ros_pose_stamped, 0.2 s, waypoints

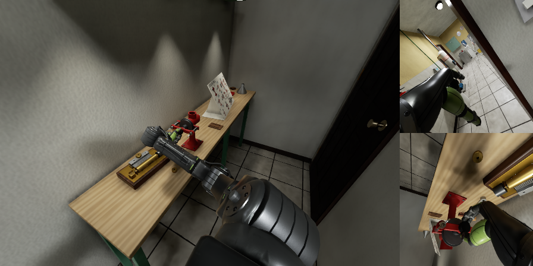R 487 -600 166, 0 -100 0, 35 0 -94, 23, tips 11 30 124, 24 66 125, 6 70 125, -10 43 56, -22 42 51. L 532 333 343, 46 1 -89, -89 -1 -46, 72, tips 15 13 123, 15 -106 124, 6 -43 74, -10 -40 66, -22 -39 59. Base. Head -60 34. Camera 65 -76 613, 41 -72 -56, -87 -50 0
right_pose: {position: {x: 0.4871, y: -0.5999, z: 0.1655}, orientation: {x: 0.124, y: 0.696, z: -0.696, w: 0.127}}
right_gripper: {position: 0.0234}
right_thumb: {thumb_x: 0.0114, thumb_y: 0.0295, thumb_z: 0.1238}
right_index: {index_x: 0.0240, index_y: 0.0659, index_z: 0.1249}
right_middle: {middle_x: 0.0065, middle_y: 0.0699, middle_z: 0.1251}
right_ring: {ring_x: -0.0098, ring_y: 0.0426, ring_z: 0.0561}
right_little: {little_x: -0.0220, little_y: 0.0421, little_z: 0.0510}
left_pose: {position: {x: 0.5318, y: 0.3335, z: 0.3431}, orientation: {x: -0.690, y: 0.684, z: -0.167, w: 0.170}}
left_gripper: {position: 0.0722}
left_thumb: {thumb_x: 0.0150, thumb_y: 0.0126, thumb_z: 0.1229}
left_index: {index_x: 0.0151, index_y: -0.1058, index_z: 0.1236}
left_middle: {middle_x: 0.0063, middle_y: -0.0435, middle_z: 0.0741}
left_ring: {ring_x: -0.0098, ring_y: -0.0401, ring_z: 0.0660}
left_little: {little_x: -0.0215, little_y: -0.0394, little_z: 0.0595}
base: {forward: 0.0000, left: 0.0000, turn_left: 0.000}
head: {pan: -1.048, tilt: 0.594}

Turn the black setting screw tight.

right_pose: {position: {x: 0.4886, y: -0.5995, z: 0.1635}, orientation: {x: 0.178, y: 0.685, z: -0.682, w: 0.184}}
right_gripper: {position: 0.0083}
right_thumb: {thumb_x: 0.0193, thumb_y: 0.0575, thumb_z: 0.1129}
right_index: {index_x: 0.0216, index_y: 0.0545, index_z: 0.1215}
right_middle: {middle_x: 0.0054, middle_y: 0.0576, middle_z: 0.1204}
right_ring: {ring_x: -0.0099, ring_y: 0.0423, ring_z: 0.0560}
right_little: {little_x: -0.0213, little_y: 0.0414, little_z: 0.0516}
left_pose: {position: {x: 0.5325, y: 0.3333, z: 0.3425}, orientation: {x: -0.690, y: 0.684, z: -0.167, w: 0.169}}
left_gripper: {position: 0.0723}
left_index: {index_x: 0.0151, index_y: -0.1066, index_z: 0.1235}
left_middle: {middle_x: 0.0063, middle_y: -0.0435, middle_z: 0.0733}
left_little: {little_x: -0.0214, little_y: -0.0394, little_z: 0.0596}
base: {forward: 0.0001, left: 0.0000, turn_left: 0.000}
head: {pan: -1.047, tilt: 0.594}
